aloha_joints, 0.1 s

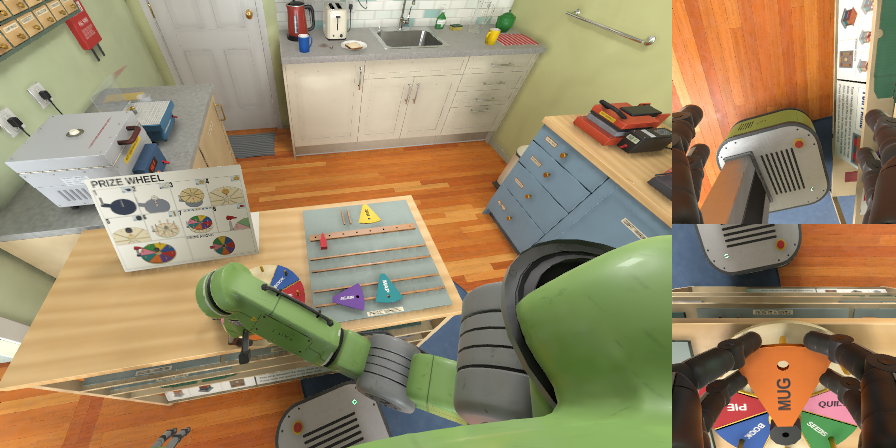R joints -49 -22 69 67 121 147 88, 332 112 950, 0 0 -100, 16 99 0, 33, tips 19 -25 145, 18 24 145, -18 38 147, -18 -40 147. L joints 69 -14 -9 104 151 96 -115, 164 427 685, 0 0 -100, 95 -30 0, 126, tips 18 74 147, 18 -74 147, -18 -74 147, -18 74 147. Torso joints 771. Base. Head -20 52. Camera 102 10 1614, 58 -23 -79, -34 -94 2
[1.196, -0.239, -0.164, 1.821, 2.633, 1.670, -2.010, 1.00, 0.018, 0.074, 0.147, 0.018, -0.074, 0.147, -0.018, -0.074, 0.147, -0.018, 0.074, 0.147, -0.847, -0.390, 1.205, 1.164, 2.119, 2.566, 1.543, 0.26, 0.019, -0.025, 0.145, 0.018, 0.024, 0.145, -0.018, 0.038, 0.147, -0.018, -0.040, 0.147, 0.771, 0.000, 0.000, 0.000, -0.348, 0.910]

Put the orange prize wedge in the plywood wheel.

[1.197, -0.239, -0.164, 1.821, 2.633, 1.670, -2.011, 1.00, 0.018, 0.074, 0.147, 0.018, -0.074, 0.147, -0.018, -0.074, 0.147, -0.018, 0.074, 0.147, -0.851, -0.386, 1.152, 1.202, 2.148, 2.522, 1.579, 0.14, 0.018, -0.022, 0.144, 0.018, 0.016, 0.142, -0.018, 0.017, 0.143, -0.018, -0.017, 0.143, 0.771, 0.000, 0.000, 0.000, -0.348, 0.910]
